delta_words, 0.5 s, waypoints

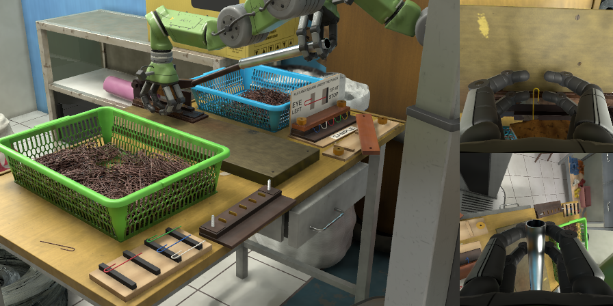R 193 342 1323, -17 77 -62, -65 -55 -52, 0, tips 19 -8 146, 18 1 144, -18 3 145, -18 -5 146. L -196 573 1562, -4 100 -6, -78 0 63, 20, tips 18 18 131, 18 -18 131, -18 -18 130, -18 18 131. Base. Camera 621, 0 41 91, 100 1 0

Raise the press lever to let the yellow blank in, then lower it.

R up 3 away 1 tipaway 0 open 1t500531479i500463468m500459466r500543464 L left 1 open 1t500500500i500499500m500500500r500500500 B500500500
